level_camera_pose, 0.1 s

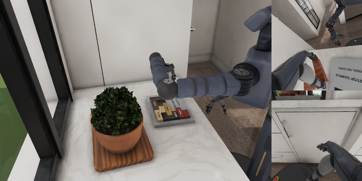R 515 938 1145, -7 81 -59, -99 1 14, 96, tips 15 -12 123, 21 106 124, 4 106 125, -13 107 122, -28 104 102. L 168 668 1139, 0 100 0, -71 0 -70, 84, tips 14 3 125, 24 -96 126, 7 -96 125, -10 -42 56, -22 -41 51. Base. Camera 1649, -3 53 85, 100 6 0
R629734536493581441401501514096t500500500i500500500m500500500r500500500l500500500 L542667535500600500429500430084t500500500i500500500m500500500r500500500l500500500 B500500500

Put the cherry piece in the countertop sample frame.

L540667531500600500456500410069t501465500i499519501m499518499l501501501
